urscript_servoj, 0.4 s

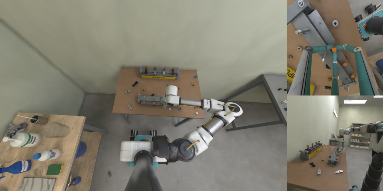R joints 89 62 -101 140 76 -80 -37, 416 -194 54, 5 3 -100, -46 89 1, 12, tips 0 -14 198, 8 4 199, -12 6 199. Torso joints 374. Base. Camera 58 -8 1027, 41 1 -91, 2 -100 0
servoj([1.5492, 1.0776, -1.7643, 2.4474, 1.3260, -1.4016, -0.6538])
rq_move(238)
set_thumb([0.000, -0.014, 0.198])
set_index([0.008, 0.004, 0.199])
set_middle([-0.012, 0.006, 0.199])
set_torso([0.374])
set_base([0.000, 0.000, 0.0000])

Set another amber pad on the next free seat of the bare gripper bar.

servoj([1.5260, 1.0740, -1.7767, 2.4397, 1.2932, -1.3885, -0.6521])
rq_move(254)
set_thumb([0.000, -0.002, 0.194])
set_index([-0.007, -0.004, 0.192])
set_middle([0.004, -0.005, 0.192])
